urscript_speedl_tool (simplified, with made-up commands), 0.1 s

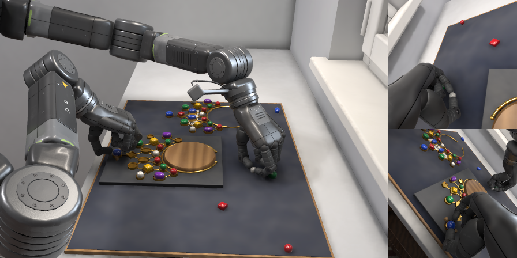R -156 471 743, 0 100 0, 94 0 33, 9, tips 17 30 106, 18 63 108, 6 44 63, -10 42 57, -22 42 52. L 126 486 701, 0 100 0, -61 0 79, 1, tips 18 -35 106, 18 -59 107, 6 -43 74, -10 -40 66, -21 -39 59. Base. Camera 491, 0 48 88, 100 -1 0

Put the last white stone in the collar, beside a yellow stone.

right: speedl(in_tool([-0.085, 0.055, -0.053, 0.02, 0.00, -0.19]), a=5)
right: rq_move(232)
right: set_thumb([0.000, 0.000, 0.000])
right: set_index([0.000, 0.000, 0.000])
right: set_middle([0.000, 0.016, 0.021])
right: set_ring([0.000, -0.011, 0.037])
right: set_little([-0.008, 0.014, -0.004])
left: speedl(in_tool([0.000, 0.000, 0.000, 0.00, 0.00, 0.00]), a=5)
left: rq_move(255)
left: set_thumb([0.000, -0.015, -0.004])
left: set_index([0.000, 0.015, -0.005])
left: set_middle([0.000, 0.000, 0.000])
left: set_ring([0.000, 0.000, 0.000])
left: set_little([0.000, 0.000, 0.000])
set_base([0.000, 0.000, 0.00])
